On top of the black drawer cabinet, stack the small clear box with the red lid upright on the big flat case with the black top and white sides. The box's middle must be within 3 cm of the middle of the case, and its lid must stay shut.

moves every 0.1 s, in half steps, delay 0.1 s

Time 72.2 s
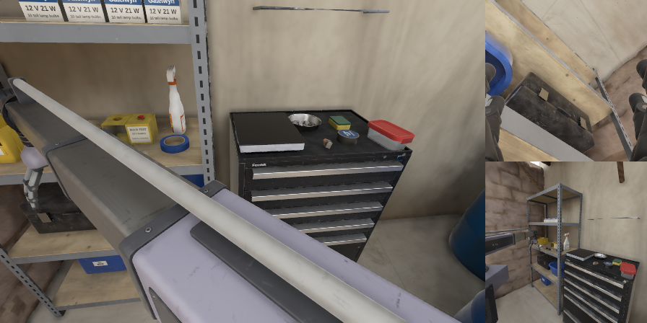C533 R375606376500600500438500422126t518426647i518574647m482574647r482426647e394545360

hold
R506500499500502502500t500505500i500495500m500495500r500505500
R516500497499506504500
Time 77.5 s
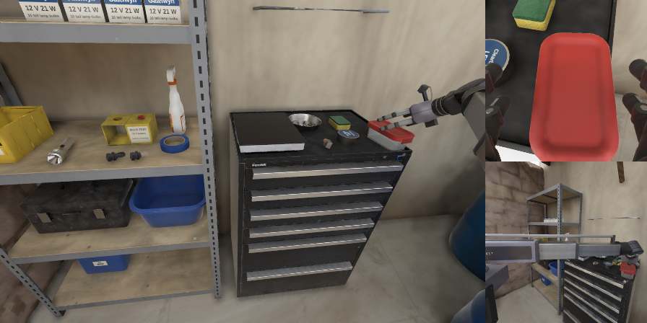C533 R651584455476564573595499532118t518433647i518567647m482567647r482433647e652545389

R511500506500504500500
R502500502500502500500
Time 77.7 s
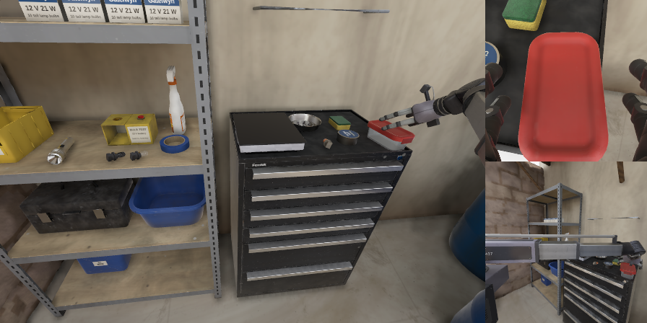C533 R654584456477564573595500530118t518433647i518567647m482567647r482433647e654545390

R500500500
hold
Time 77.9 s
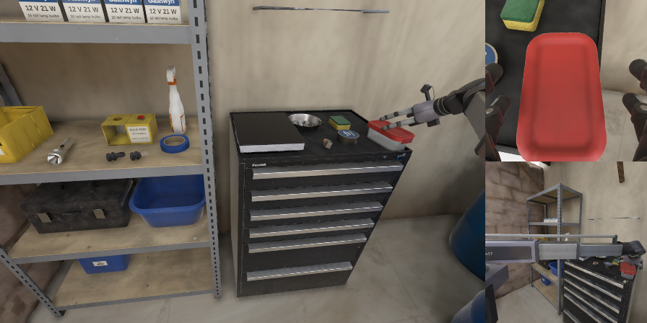C533 R654584456478564573596500529118t518433647i518567647m482567647r482433647e654545390

hold
R500506500
R500520500e500520500
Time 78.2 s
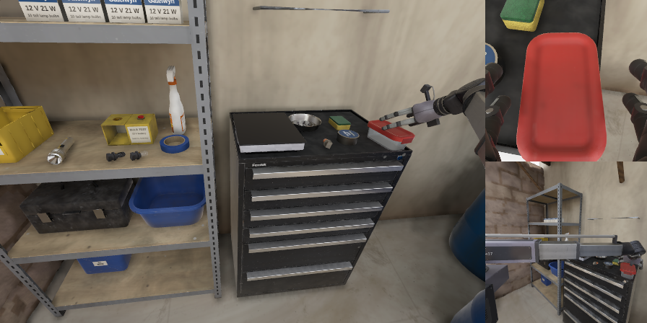C533 R654584456478564573596500529118t518433647i518567647m482567647r482433647e654545390

R500536500e500534502
R500548500e498542502
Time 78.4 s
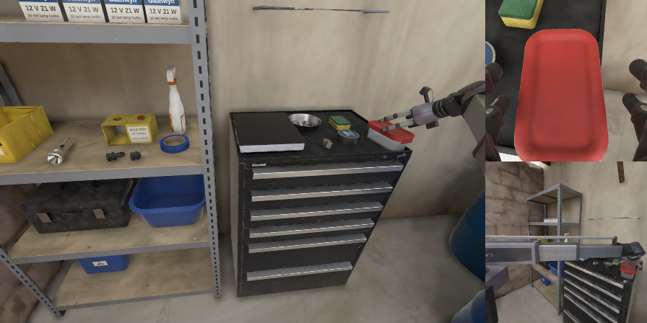C533 R654587456478564573596500529118t518433647i518567647m482567647r482433647e654547390

R500552500e499544504
R500548500e500544502
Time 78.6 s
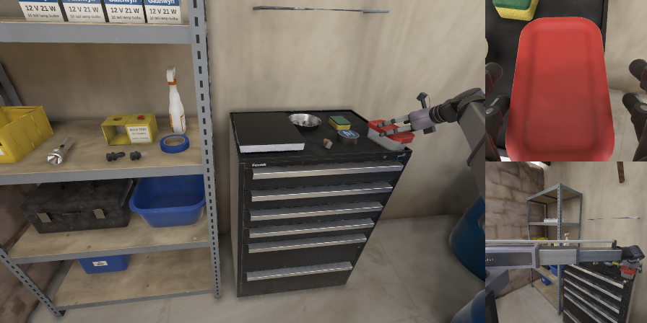C533 R654594456478565573596500529118t518433647i518567647m482567647r482433647e654554390

R500538500e500540498
R500522500e500524498
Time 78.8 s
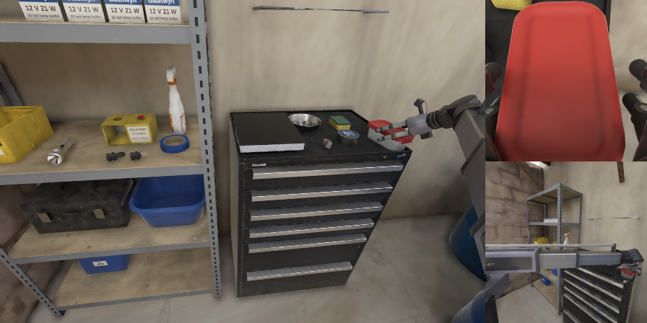C533 R654597456478565573596500529118t518433647i518567647m482567647r482433647e654557390

R500506500
hold
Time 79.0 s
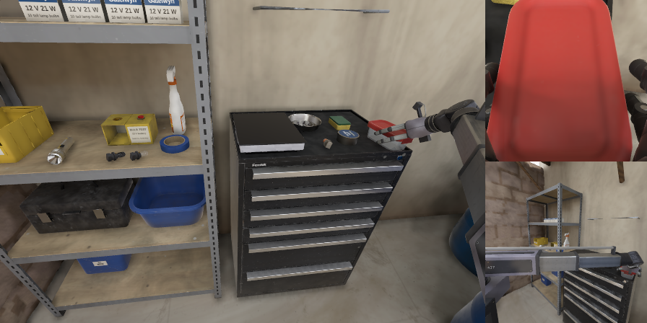C533 R654599456478564573596500529118t518433647i518567647m482567647r482433647e654560390

hold
hold
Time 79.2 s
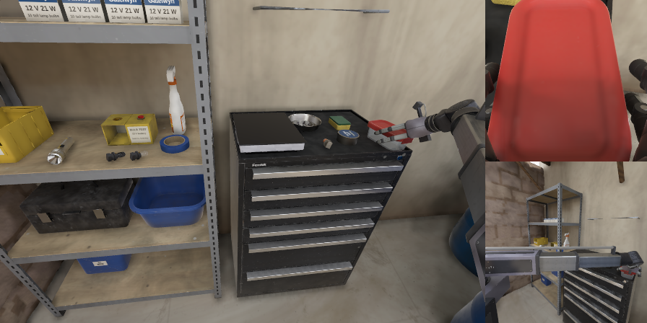C533 R654599456478564573596500529118t518433647i518567647m482567647r482433647e654560390

R498500500t500505500i500497500m500497500r500503500
R496500499t500510500i500491500m500491500r500509500
R495500497500502500500t500512500i500489500m500489500r500511500
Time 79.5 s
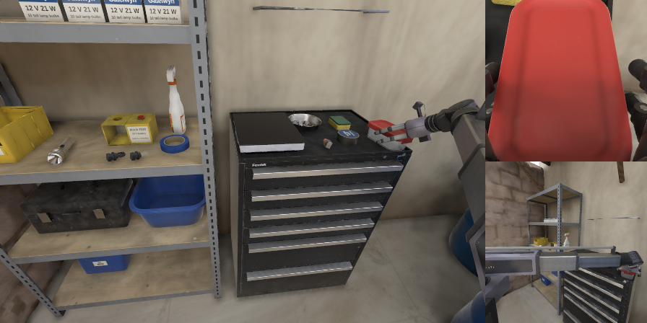C533 R654599456478564573596500529113t518436647i518565647m482565647r482435647e654560390

R496500499t500509500i500489500m500489500r500511500
Rt500506500i500489500m500489500r500511500
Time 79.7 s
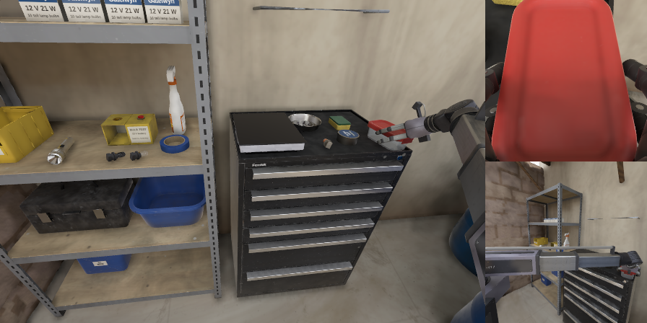C533 R653599456478564574596500529098t518443647i518558647m482558647r482442647e653560390

R500500500t500493500i500495500m500489500r500511500
Rt500492500i500501500m500489500r500511500
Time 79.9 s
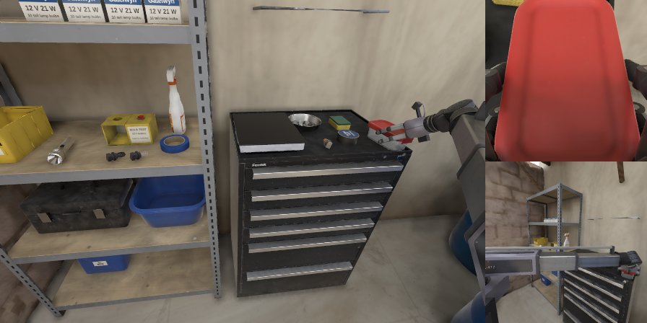C533 R653599456478564574596500528095t518444647i518555647m482551647r482449647e653560390

Rt500493500m500489500r500511500
Rt500506500i500494500m500498500r500503500
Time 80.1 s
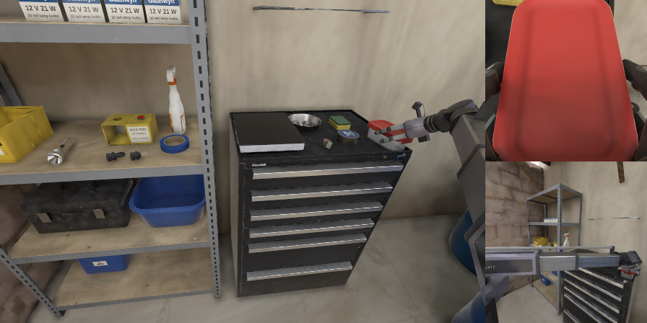C533 R653599456478564574596500528101t518438647i518555647m482545647r482454647e653560389

Rt500513501i500485501m500492500r500508500
Rt500517501i500479500m500485499r500515499
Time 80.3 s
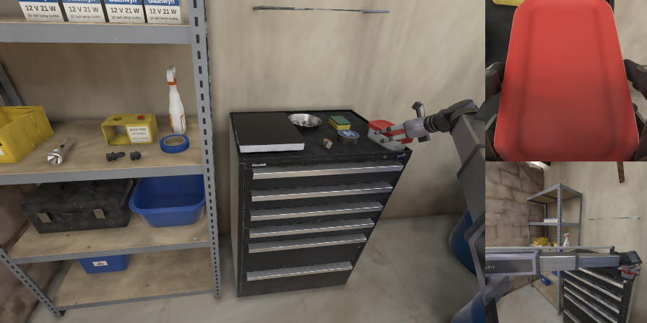C533 R653599456478564574596500528097t518441647i518554647m482544647r482454647e653560389

Ri500480500r500517499
hold
Ri500480500
hold
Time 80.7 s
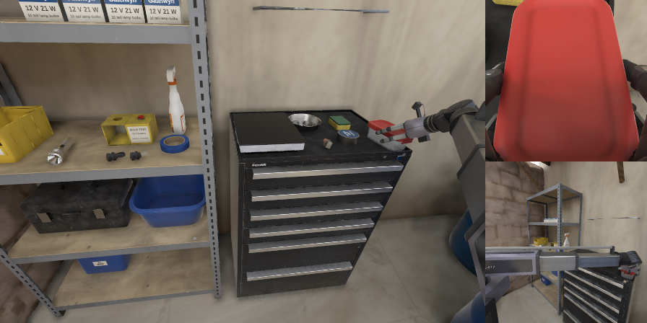C533 R653599456478564574596500529093t518444647i518553647m482543647r482455647e653560389

hold
R500496500
R500482500e500482500
R500466500e500466500
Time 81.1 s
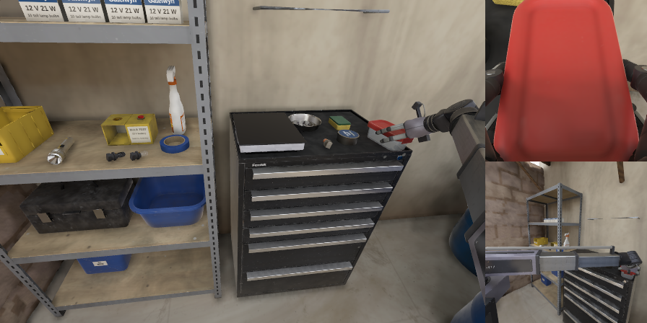C533 R653599456478564574596500529093t518444647i518553647m482543647r482455647e653559389

R500452500e500458498
R500446500e501456494
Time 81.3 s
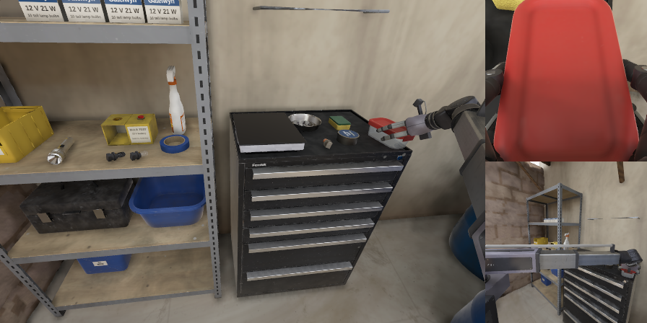C533 R653595456478564574596500529093t518444647i518553647m482543647r482455647e653556389

R500444500e501456494
R500446498e499456496
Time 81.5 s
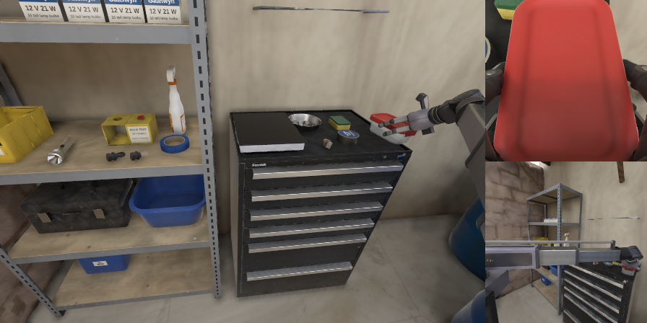C533 R653590456478563574596500529093t518444647i518553647m482543647r482455647e653551389

R500458500e498458500
R500472500e499466504
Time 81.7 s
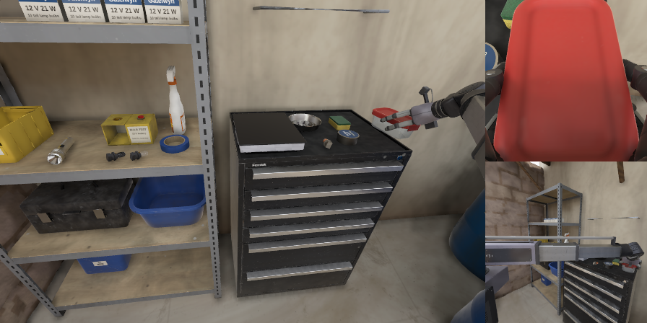C533 R653584456478563575596500529093t518444647i518553647m482543647r482455647e653546389

hold
hold
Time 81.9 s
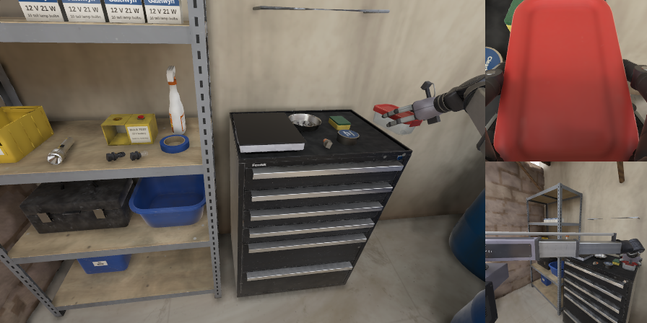C533 R653581456478564574596500528093t518444647i518553647m482543647r482455647e653542389

hold
hold
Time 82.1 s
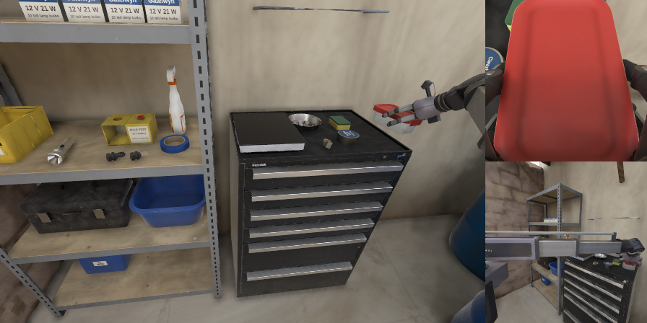C533 R653581456478564574596500528093t518444647i518553647m482543647r482455647e653541389

hold
R490500500
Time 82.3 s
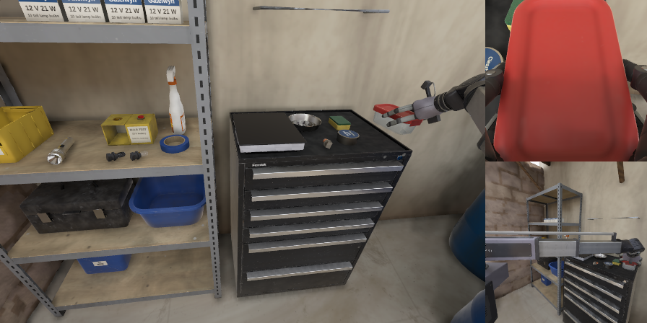C533 R653581456478564574596500529093t518444647i518553647m482543647r482455647e653542389

R476500501500502500500
R454500503
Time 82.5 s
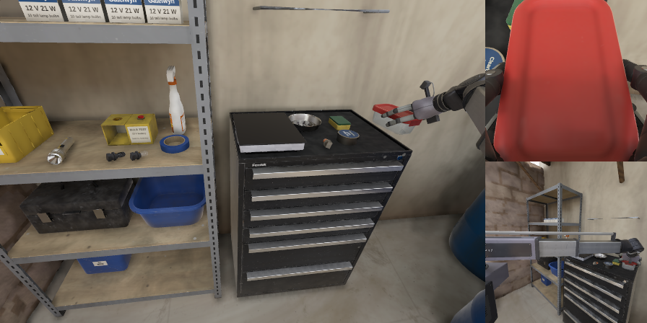C533 R651581456478564574596500528093t518444647i518553647m482543647r482455647e652542389

R433498502500502500500
R411500504500504500500
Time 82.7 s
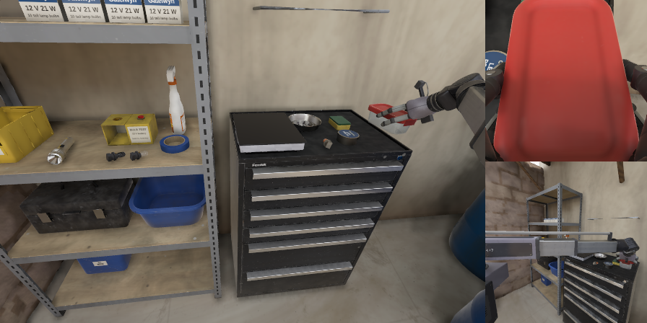C533 R645581456479564574596500527093t518444647i518553647m482543647r482455647e647542389

R399500505500504500500
R391498506500504500500
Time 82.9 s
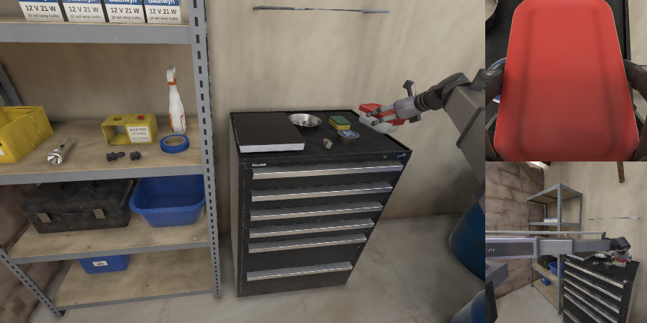C533 R632581457481564574597500526093t518444647i518553647m482543647r482455647e633542389

R391500504500504500500
R391500504500504500500
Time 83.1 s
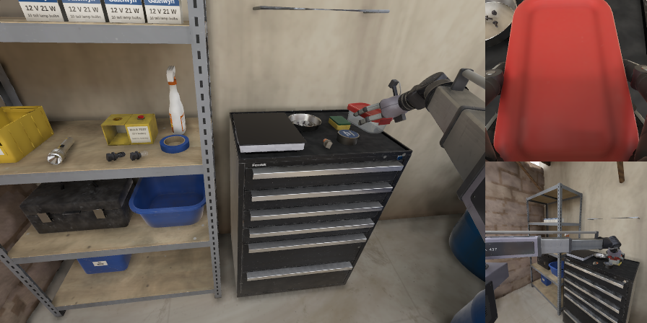C533 R623581458482564574597500524093t518444647i518553647m482543647r482455647e627542389

R389498507500504502500
R389498507500504502500
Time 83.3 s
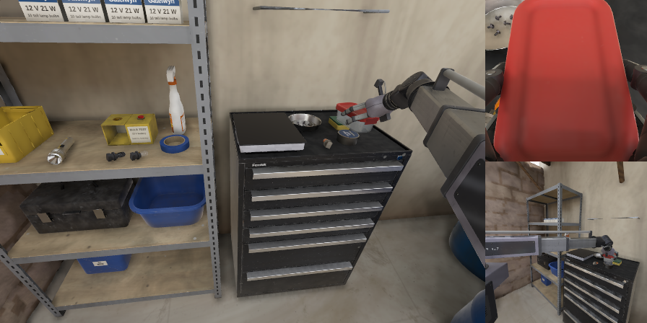C533 R611581458483564575597500523093t518444647i518553647m482543647r482455647e616542389

R391500504500504500500
R391500504500504500500
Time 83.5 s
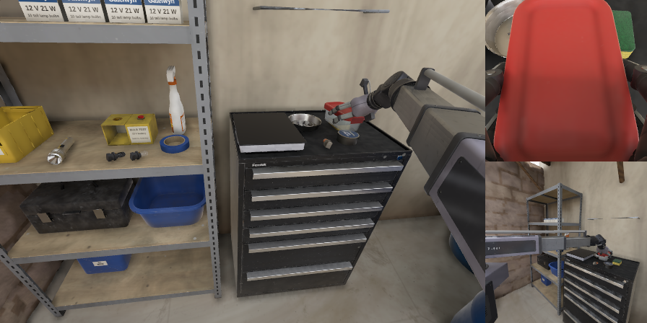C533 R599581459484564575598500521093t518444647i518553647m482543647r482455647e604542389

R391500506500504500500
R391500506500504500500
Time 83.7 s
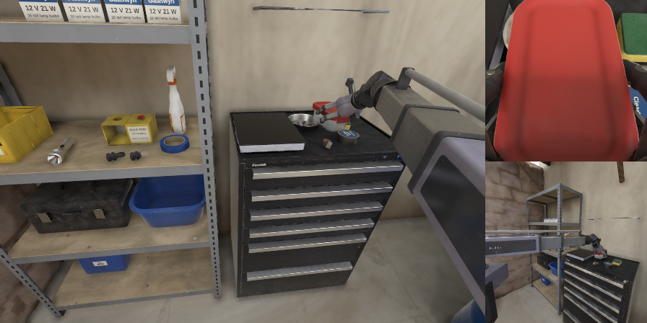C533 R587581460485564575598500519093t518444647i518553647m482543647r482455647e593542389

R391498504
R389498505500504502500
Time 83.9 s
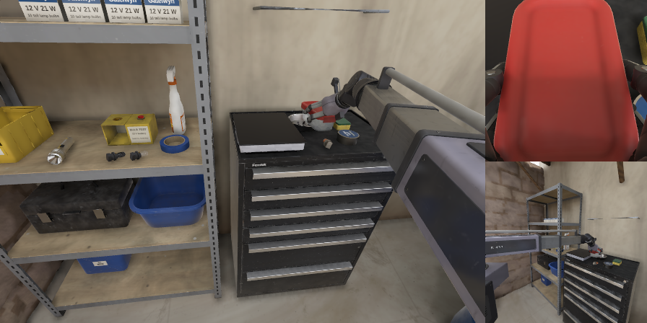C533 R575581461487564575598500518093t518444647i518553647m482543647r482455647e582542390

R393498506500504500500
R391500506500504500500
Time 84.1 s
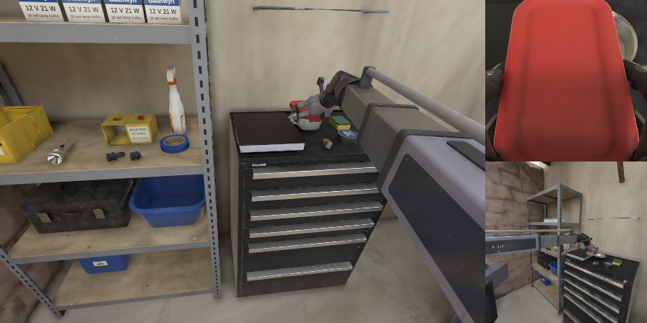C533 R563581461488564576599500516093t518444647i518553647m482543647r482455647e571542390

R393500506500504500500
R397500505500504500500
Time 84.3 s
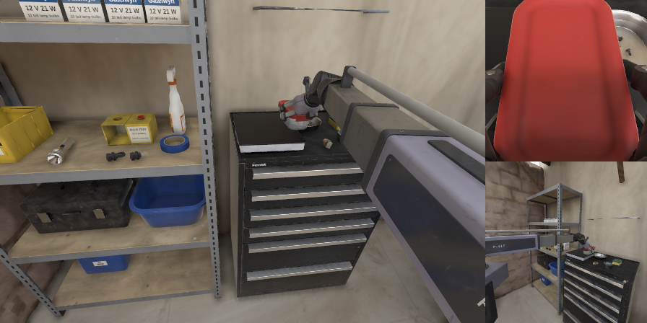C533 R551581462489564576599500514093t518444647i518553647m482543647r482455647e560542390

R409500503
R427498503500502502500
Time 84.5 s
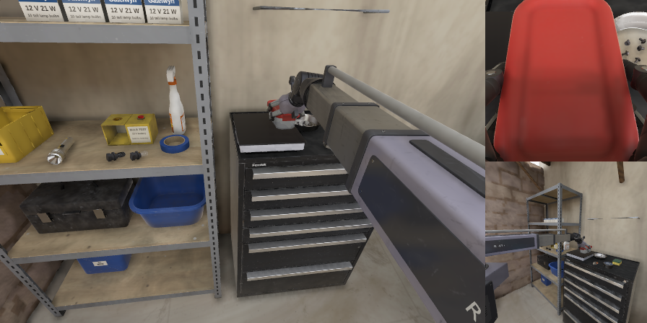C533 R540581463490564576599500513093t518444647i518553647m482543647r482455647e549542391

R443498503
R460500502
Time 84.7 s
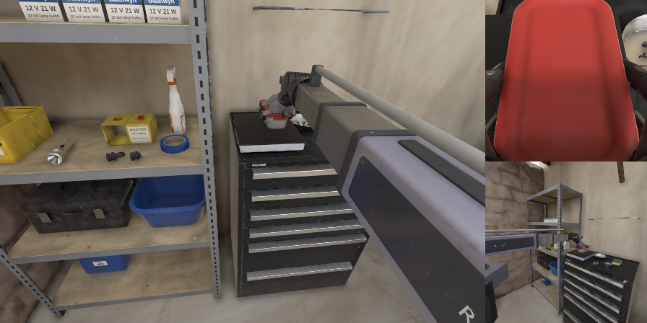C533 R532581463491564576599500512093t518444647i518553647m482543647r482455647e541542391

R476500501500500500500
hold
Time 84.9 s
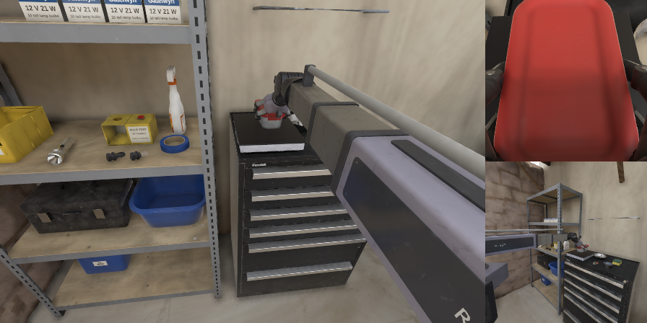C533 R528581463491564576599500512093t518444647i518553647m482543647r482455647e537542392

hold
hold
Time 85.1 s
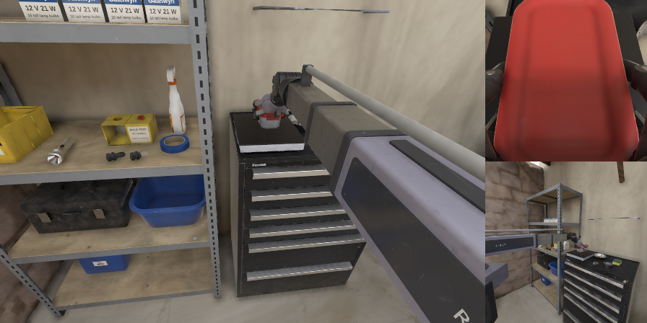C533 R528581463491564576599500512093t518444647i518553647m482543647r482455647e536542392

hold
R500500500
R500508500e498510500
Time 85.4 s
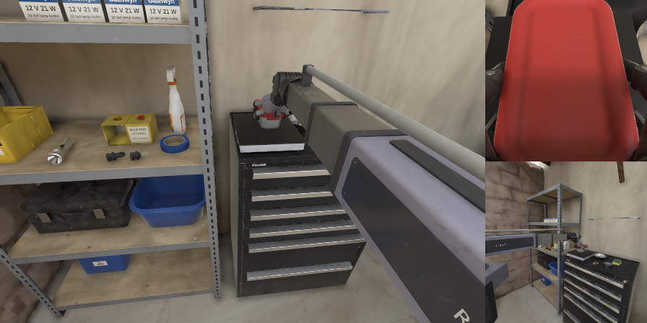C533 R528581463491564576599500512093t518444647i518553647m482543647r482455647e536542392

R500522500e498522500
R500530500e498530500
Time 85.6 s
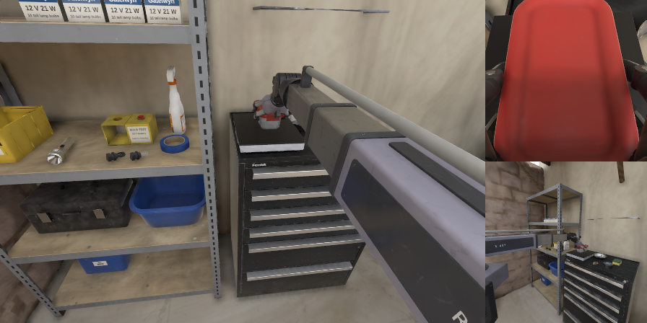C533 R528582463491564576599500512093t518444647i518553647m482543647r482455647e536542392

R500524500e498524500
hold
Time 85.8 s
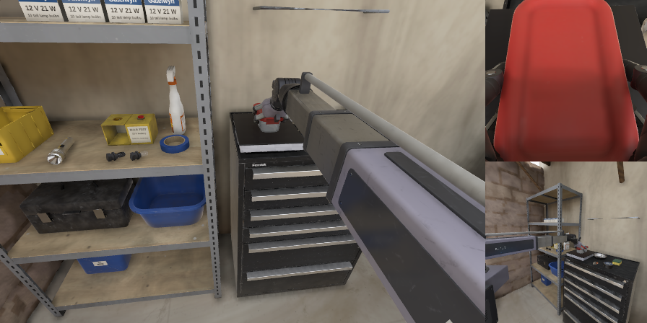C533 R528586463491564576599500512093t518444647i518553647m482543647r482455647e536546392

hold
hold
